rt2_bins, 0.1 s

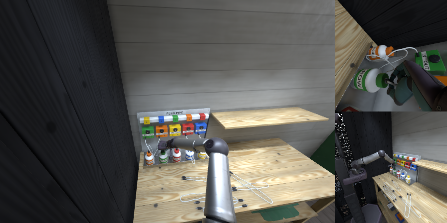R 748 88 159, 48 -14 -87, 27 96 0, 0, tips 16 39 105, 20 47 107, 6 45 62, -10 43 56, -22 42 51. Base. Camera 34 141 929, 87 -11 -47, -13 -99 0

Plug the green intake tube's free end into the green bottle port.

0 128 128 128 128 128 128 255 128 128 128 128 128 128 128 128 128 128 128 128 128 128 128 128 128 128
